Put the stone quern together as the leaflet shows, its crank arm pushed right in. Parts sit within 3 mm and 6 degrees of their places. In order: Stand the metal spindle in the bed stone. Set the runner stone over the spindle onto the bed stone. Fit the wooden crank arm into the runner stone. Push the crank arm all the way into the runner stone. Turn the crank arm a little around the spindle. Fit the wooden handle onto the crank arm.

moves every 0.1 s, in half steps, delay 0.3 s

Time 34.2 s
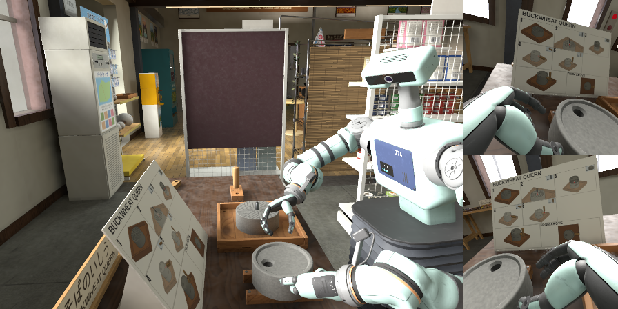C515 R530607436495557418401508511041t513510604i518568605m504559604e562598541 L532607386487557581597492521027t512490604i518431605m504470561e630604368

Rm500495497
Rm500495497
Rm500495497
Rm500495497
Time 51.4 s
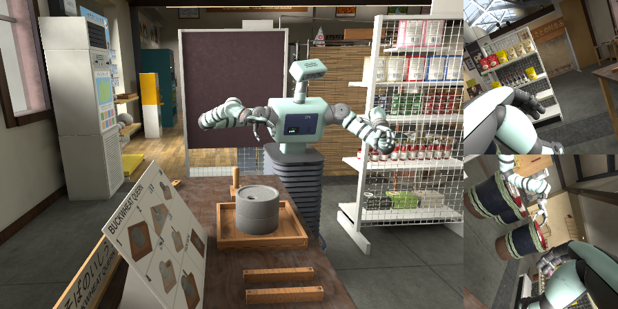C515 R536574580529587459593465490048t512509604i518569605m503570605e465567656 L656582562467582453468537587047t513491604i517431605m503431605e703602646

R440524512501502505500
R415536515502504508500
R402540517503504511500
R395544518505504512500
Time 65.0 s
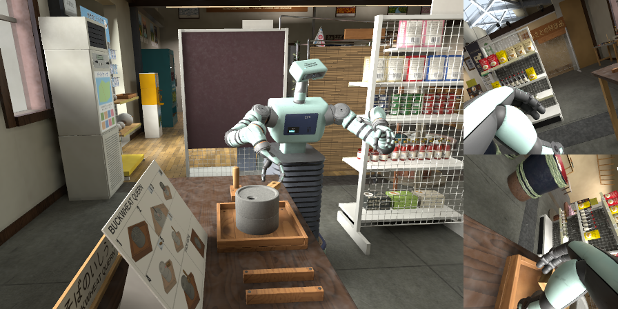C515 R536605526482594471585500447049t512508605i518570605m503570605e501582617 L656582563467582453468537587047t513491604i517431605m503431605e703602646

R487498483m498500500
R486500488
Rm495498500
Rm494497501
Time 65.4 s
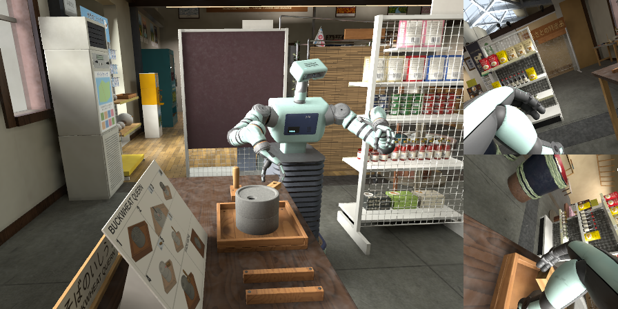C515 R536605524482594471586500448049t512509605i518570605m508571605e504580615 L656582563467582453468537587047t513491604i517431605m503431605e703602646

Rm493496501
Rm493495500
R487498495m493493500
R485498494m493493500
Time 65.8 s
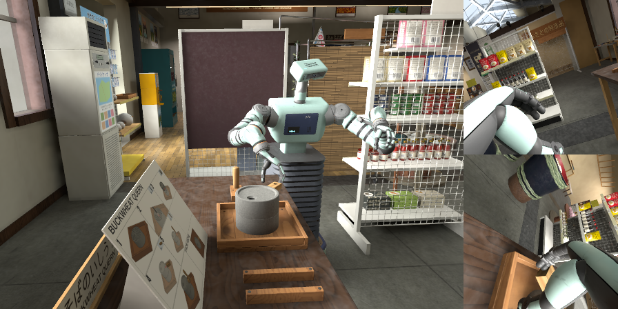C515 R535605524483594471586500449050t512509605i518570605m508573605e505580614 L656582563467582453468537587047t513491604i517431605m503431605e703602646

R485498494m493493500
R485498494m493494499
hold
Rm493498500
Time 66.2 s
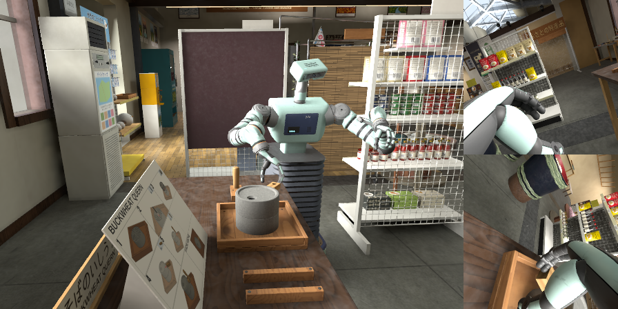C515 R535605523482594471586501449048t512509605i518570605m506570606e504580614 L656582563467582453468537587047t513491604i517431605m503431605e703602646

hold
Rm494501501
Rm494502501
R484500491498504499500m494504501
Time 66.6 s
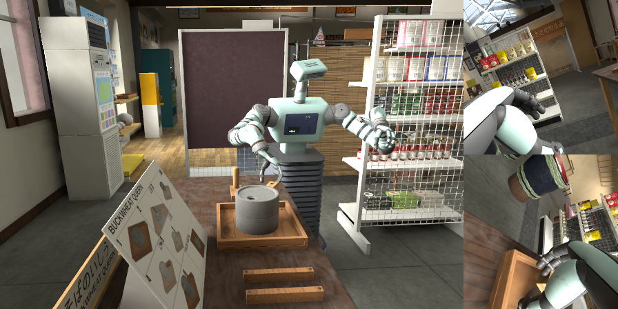C515 R534605523482594471586500449045t512509605i518570605m503565604e504580614 L656582563467582453468537587047t513491604i517431605m503431605e703602646

R482502487498502499500m495505501
R483502485m495506502
R486502485m495506502
Rm495506502
Rm495506501
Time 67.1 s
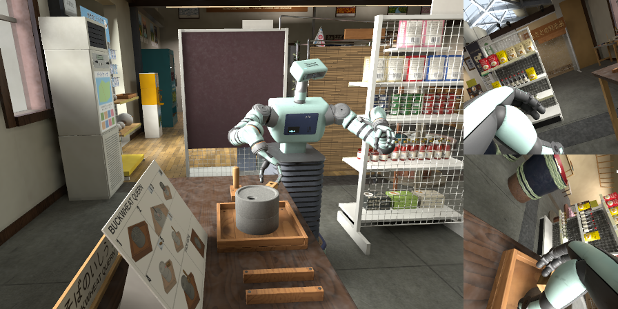C515 R533605523483594471586500449046t512509605i518570605m502566604e505579614 L656582563467582453468537587047t513491604i517431605m503431605e703602646

R488500493m495506501
Rm495506501
R490500494m495505501
R491500495
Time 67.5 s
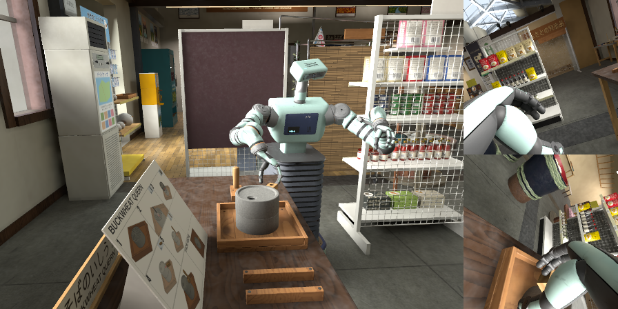C515 R533605522483594471586500450047t512509605i518570605m503568605e506579613 L656582563467582453468537587047t513491604i517431605m503431605e703602646

R497500505
R505500515
R518498506
R527494493m501500500
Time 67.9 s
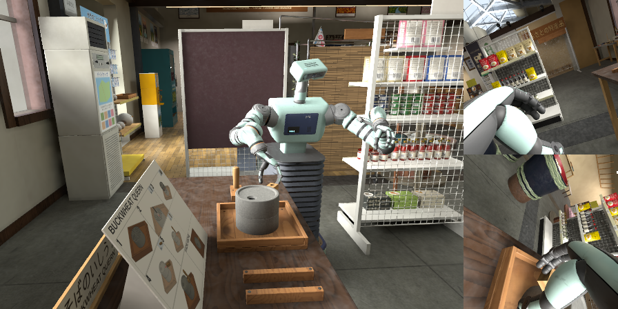C515 R533605522483594471586500450048t512509605i518570605m503571605e505579614 L656582563467582453468537587047t513491604i517431605m503431605e703602646

R532490489m503498500
R528492488m504497499
R509494484m503497499
R490496481
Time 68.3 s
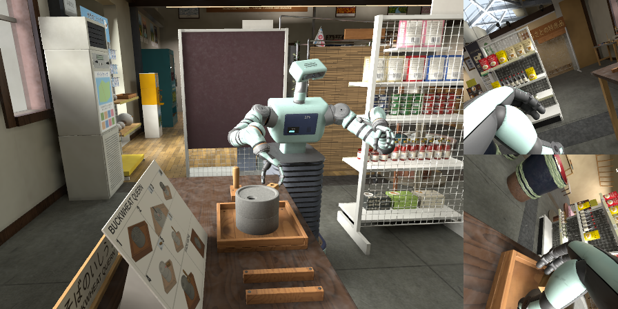C515 R536605521483594471586500448050t512509605i518570605m499573606e506580613 L656582562467582454468537587047t513491604i517431605m503431605e703602646

R482494476m501499500
R479496476
R477496491496496502500
R476496509495492504500
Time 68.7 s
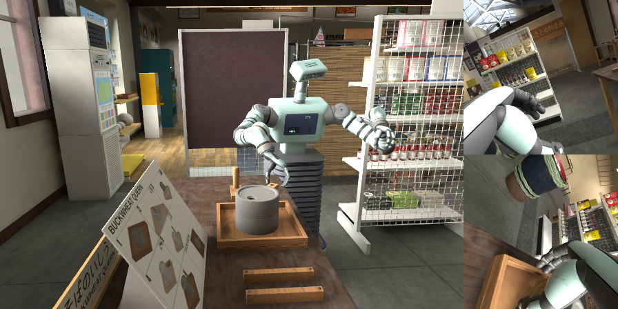C515 R538605516483594471585500448048t512509605i518570605m503570605e514575609 L656582563467582453468537587047t513491604i517431605m503431605e703602646

R467496520493488505500
R460498525491486504500
R452498527488484505500i500496500m500497500
R447498524487482506500m500495500
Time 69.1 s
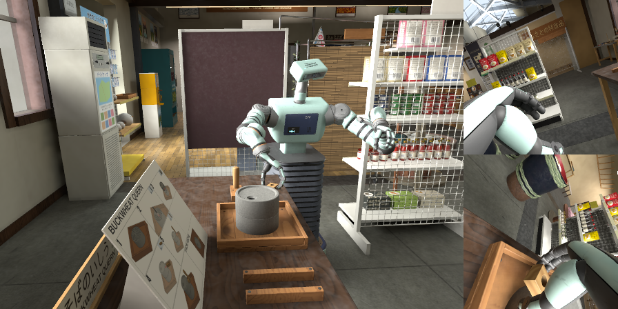C515 R534605514482593469587500451049t512509605i518571605m503571605e514574609 L656582562467582453468537587047t513491604i517431605m503431605e703602646

R450498519490482506500i500494500
R460498514491486504500i500494500m500492499
R469498510494490503500i500494500
R476498509495494501500i499494500m500491499
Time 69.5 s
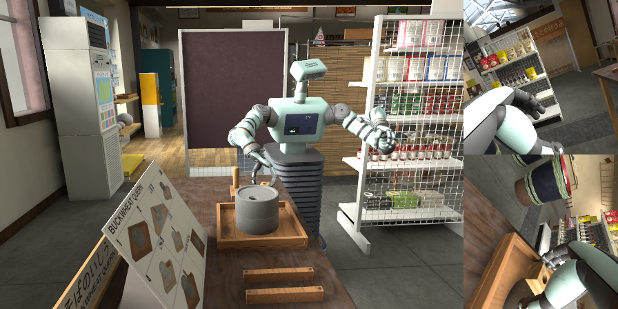C515 R525604518484590459593500463052t512509605i518573605m504574606e505579614 L656582563467582453468537587047t513491604i517431605m503431605e703602646

R484498507497498501500m500492499
Rm500491498
Ri500497500
hold
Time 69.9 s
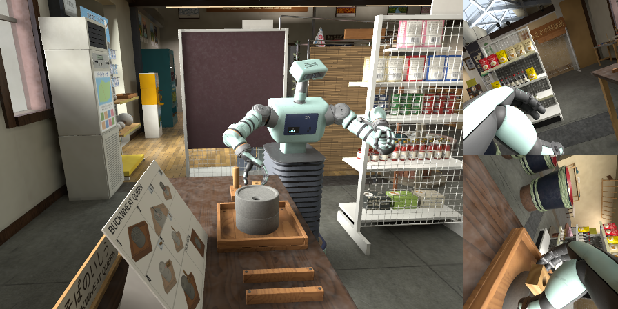C515 R519605519486587453596500471049t512509605i518570605m504572606e501580616 L656582563467582453468537587047t513491604i517431605m503431605e703602646

hold
Ri500502500
Ri500503500m499496500
Ri500503500
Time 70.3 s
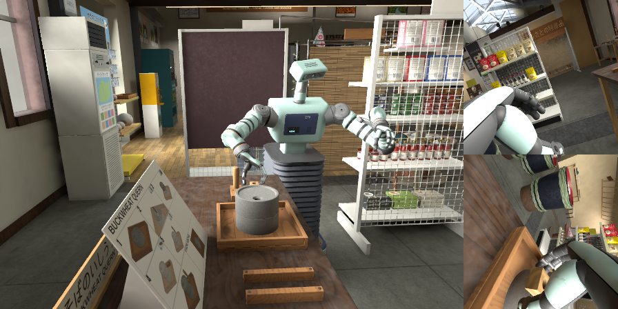C515 R518605520486587452596500471045t512509605i518566605m504568605e501580616 L656582562467582453468537587047t513491604i517431605m503431605e703602646

Ri500502500m499498500
hold
R499496502500498500500m500499500
R498496503m501500500
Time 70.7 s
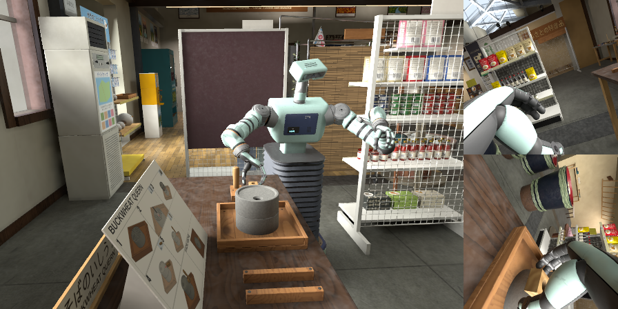C515 R518605520486587452596500471046t512509605i518568605m503567605e501580616 L656582563467582453468537587047t513491604i517431605m503431605e703602646

R498496503m500501500
R498496503500498500500m500501500
Rm500501500
Rm500501500
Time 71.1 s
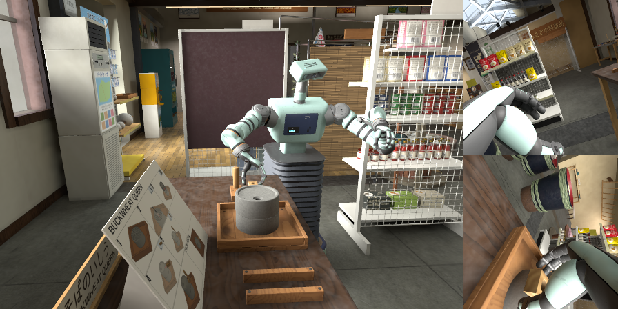C515 R517605520486587452596500472046t512509605i518569605m503566605e501579616 L656582563467582453468537587047t513491604i517431605m503431605e703602646

Rm500502500
hold
hold
R506486506
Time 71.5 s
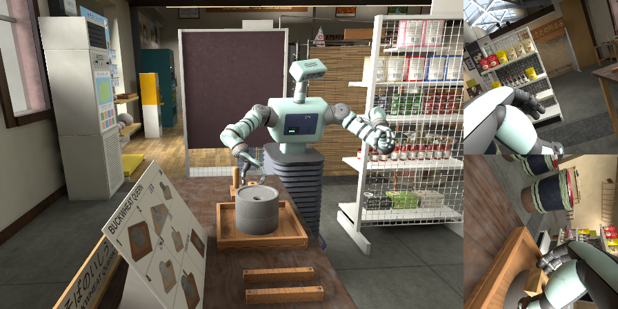C515 R517605519487587452596500473047t512509605i518569605m503569605e501579616 L656582563467582453468537587047t513491604i517431605m503431605e703602646

R512472511
R507452527
R497436545
R485438574498500499500e433494547
R476452602
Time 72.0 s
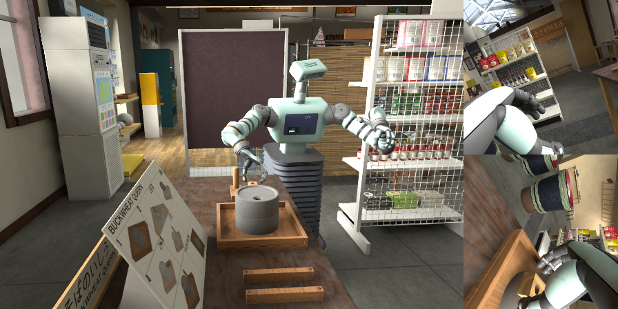C515 R519601521486587452596500473047t512509605i518569605m503569605e500579616 L656582562467582453468537587047t513491604i517431605m503431605e703602646

R469470616501500498500
R469488621
R473510618
R473528614
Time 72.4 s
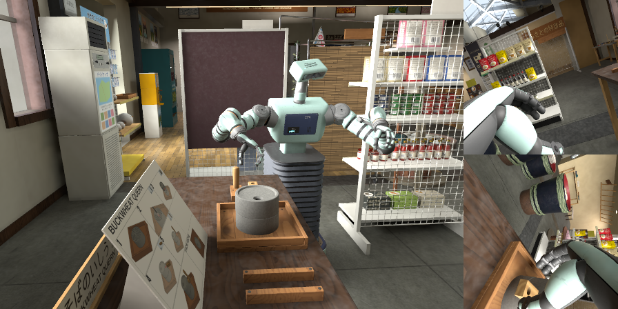C515 R514589539486586451596500472047t512509605i518569605m503570605e485578627 L656582563467582453468537587047t513491604i517431605m503431605e703602646

R475542599503500499500e459516599
R477552575
R483552537
R490546501
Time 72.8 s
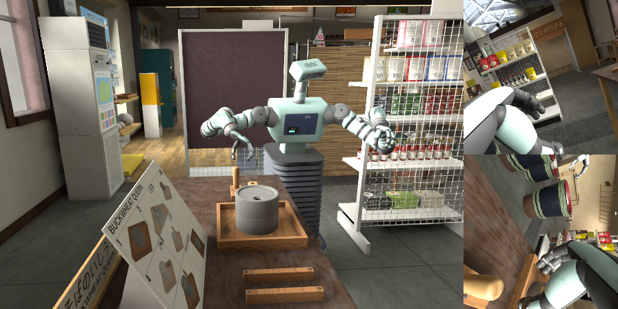C515 R507593564486586451596500472047t512509605i518569605m503570605e468577651 L656582563467582453468537587047t513491604i517431605m503431605e703602646

R493538484
R496532484
R495524488
R496520491
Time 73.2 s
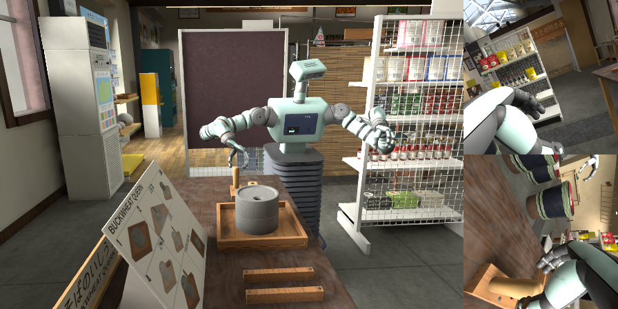C515 R504605569487587452596499472047t512509605i518569605m503570605e466584661 L656582563467582453468537587047t513491604i517431605m503431605e703602646

R499510495
hold
hold
R501496503
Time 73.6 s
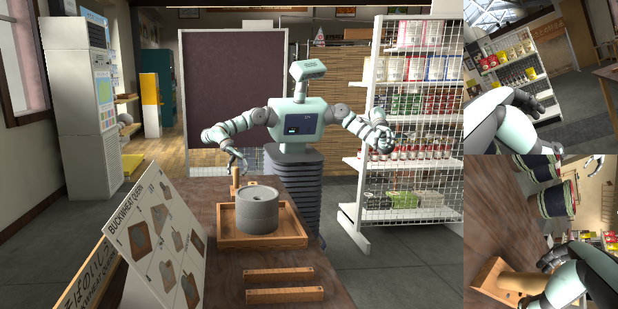C515 R503611566487587452596500472047t512509605i518569605m503570605e468588659 L656582563467582453468537587047t513491604i517431605m503431605e703602646

Rt500502500i500497500m500498500
Rt500504500i500495500m500495500
Rt500505500i500495500
Ri500495500m500495500
Rt500504500i500495500m500496500
Rt500504500i500495500m500496500
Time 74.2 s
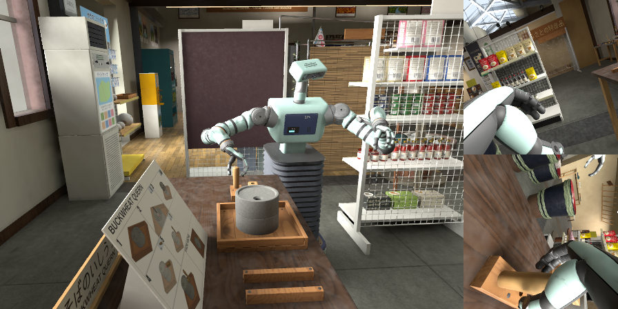C515 R503611566486587452596500472041t513512605i518565605m503566605e468588659 L656582563467582453468537587047t513491604i517431605m503431605e703602646

Rt500505500i500495500m500496500
Rt500505500i500495500m500496500
Rt500505500i500495500m500496501
Rt500505500i500495500m500496501
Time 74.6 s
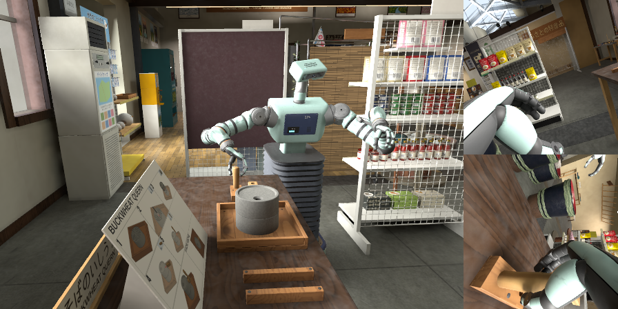C515 R503611566486587452596500472032t513516605i518560605m503562605e468588659 L656582563467582453468537587047t513491604i517431605m503431605e703602646

Rt500500499i501500500m500495500
Rt500503499i500498499m500499499
Rt501508498i500495499m500498499
Rt501514497i499492498m500498499
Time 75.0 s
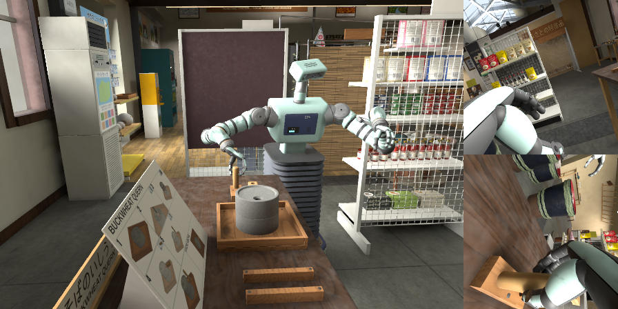C515 R503611566486587452596500472025t513519605i518556606m503558606e468588659 L656582563467582453468537587047t513491604i517431605m503431605e703602646

R501494503t501512498m500497499
R501478503m500496499
R501460503
R501448503
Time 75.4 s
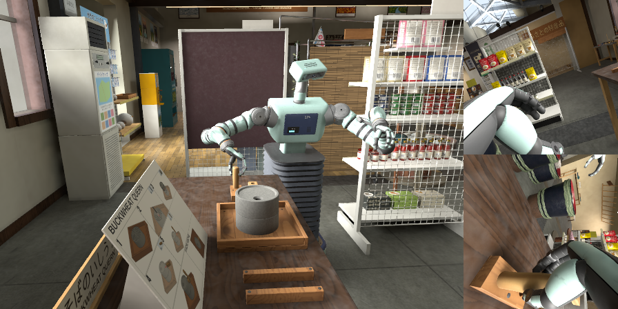C515 R503611566486587452596500472024t513520604i518556605m503557605e468588659 L656582563467582453468537587047t513491604i517431605m503431605e703602646

R505440496500502500500t500512497i500492498
R515438462500510500500
R525440425500520500500t500513497m501496498
R532442401499526502500t501514496i499491497m501495498e550482395
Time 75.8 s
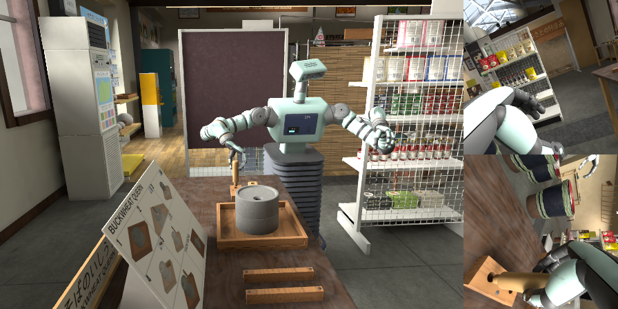C515 R503602565486587452596500472023t513520605i517556605m503557606e467584658 L656582563467582453468537587047t513491604i517431605m503431605e703602646

R536444389497528501500
R538446386498528499500
R537446388497530501500
R537448392497528501500
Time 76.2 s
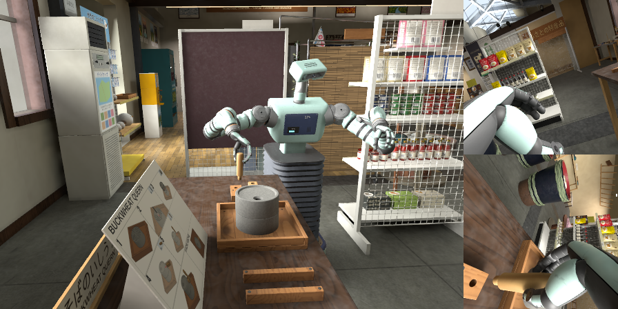C515 R508590548479587456590500457023t512521604i518555605m503557605e473577642 L656582562467582453468537587047t513491604i517431605m503431605e703602646

R535456404497524501500
R525484436496518502500
R514508469496510502500
R503510490
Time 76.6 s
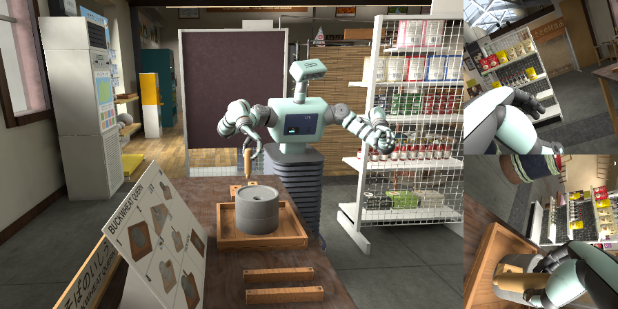C515 R516580523470587462579500439023t512521604i517556605m504557605e492570620 L656582562467582453468537587047t513491604i517431605m503431605e703602646

R502504501
hold
hold
hold
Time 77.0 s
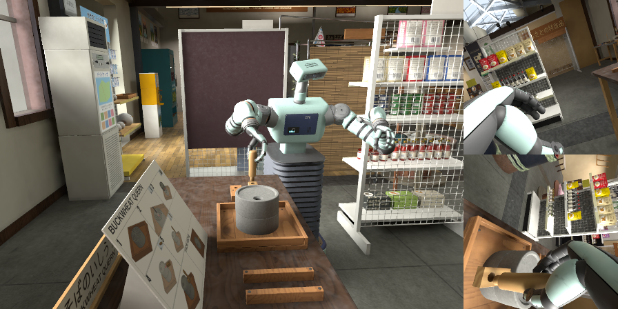C515 R518581516467587462575500434023t512521604i517556605m504557605e502567613 L656582563467582453468537587047t513491604i517431605m503431605e703602646

R501496503
R501498503501500498500
R501504503503500495500
R500512504503500495500
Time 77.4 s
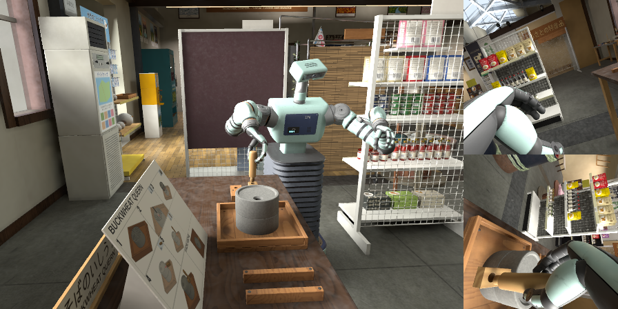C515 R519581516467587462575500434023t512521604i517556605m504557605e502567613 L656582563467582453468537587047t513491604i517431605m503431605e703602646

R500518504
R501518503
R501518503
R501512505
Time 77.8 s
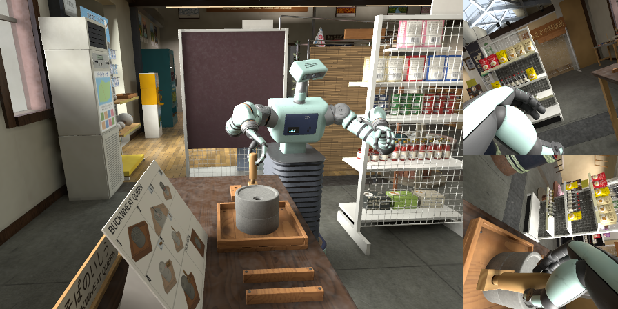C515 R519583516469588464575499434023t512521604i517556605m504557605e502568613 L656582563467582453468537587047t513491604i517431605m503431605e703602646

hold
hold
R501496503
hold
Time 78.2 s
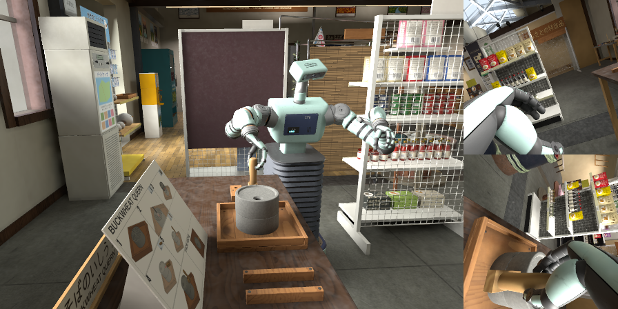C515 R519587516469588464575499434023t512521604i517556605m504557605e502570614 L656582563467582453468537587047t513491604i517431605m503431605e703602646

Rt501507499i500495499m500497499
Rt501500500i500499500m500499500
Rt500499500i500501500m500501500
Rt500499500i500502500m500502500
Rt500499500i500503500m500503500
Rt500498500i500503500m500503500
Rt500492500i500509500m500508500
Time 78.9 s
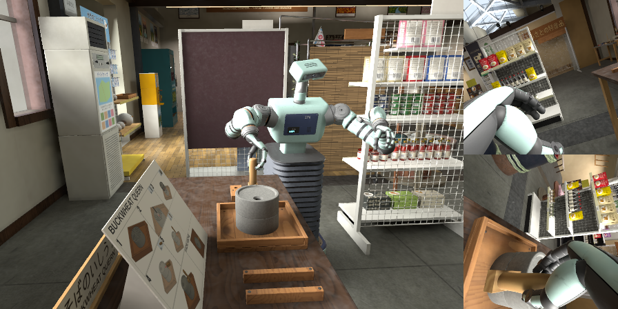C515 R519587516469588464575499434025t513519605i517556605m503558605e502570614 L656582563467582453468537587047t513491604i517431605m503431605e703602646

Rt500487500i500514500m500513500
Rt500489500
Rt500494500
hold
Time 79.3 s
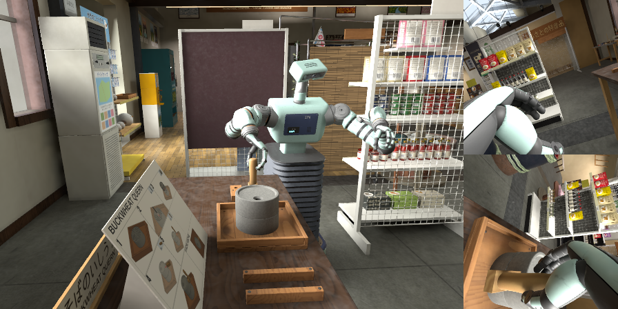C515 R519587516469588464575499434032t513516605i517561605m503562606e502570614 L656582563467582453468537587047t513491604i517431605m503431605e703602646

hold
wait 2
R503488506
R508474514
R512452519
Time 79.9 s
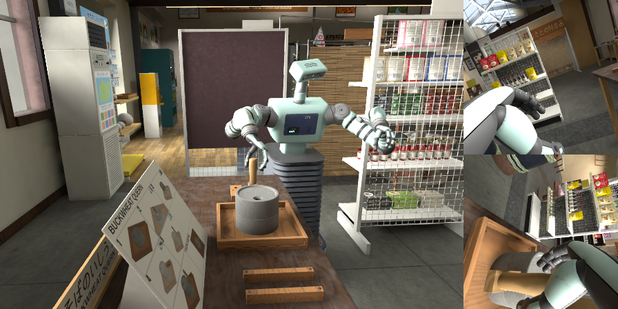C515 R519587516469588464575499434054t513506605i518573605m503573605e502570614 L656582563467582453468537587047t513491604i517431605m503431605e703602646

R516430521
R519414523
R517406522
R514416520
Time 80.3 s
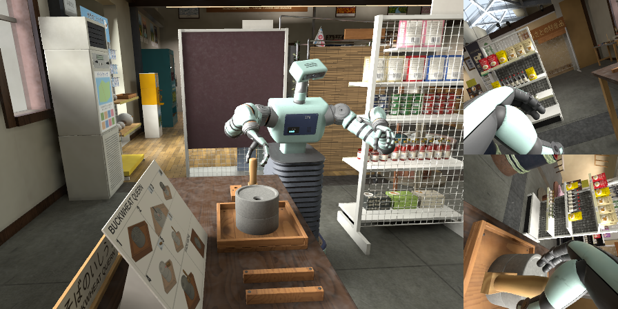C515 R520582518469588464575499434054t513506605i518573605m503573605e501569614 L656582562467582453468537587047t513491604i517431605m503431605e703602646

R510440515
R505466507
R502486504
hold
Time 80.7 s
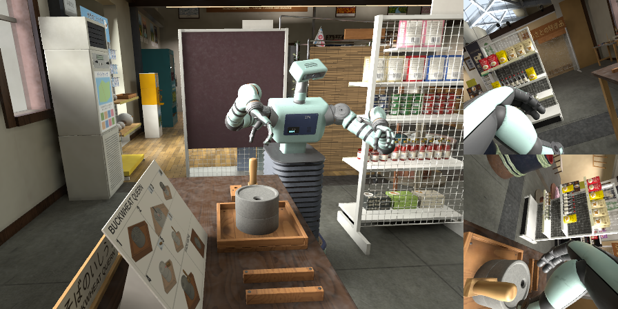C515 R524562522469588464575499434054t513506605i518573605m503573605e503558613 L656582563467582453468537587047t513491604i517431605m503431605e703602646

hold
hold
R500496504
hold
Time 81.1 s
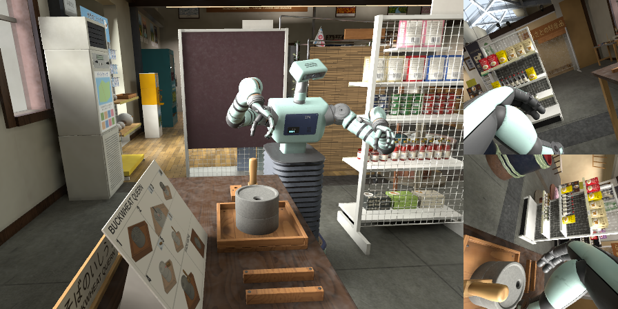C515 R525559523469588464575499434054t513506605i518573605m503573605e503557613 L656582562467582453468537587047t513491604i517431605m503431605e703602646

hold
hold
hold
hold
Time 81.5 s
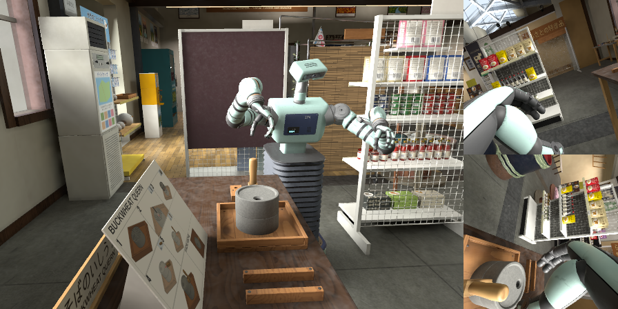C515 R525559523469588464575499434054t513506605i518573605m503573605e503557613 L656582563467582453468537587047t513491604i517431605m503431605e703602646

hold
hold
hold
hold
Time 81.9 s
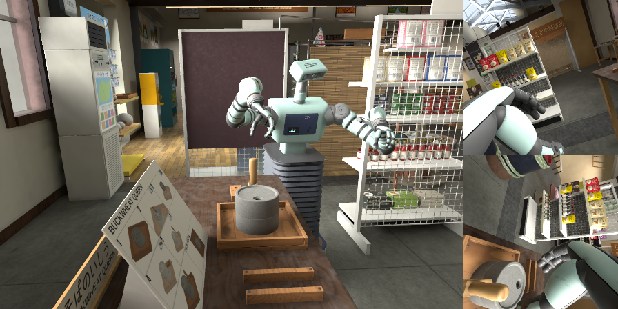C515 R525559523469588464575499434054t513506605i518573605m503573605e503557613 L656582563467582453468537587047t513491604i517431605m503431605e703602646

done
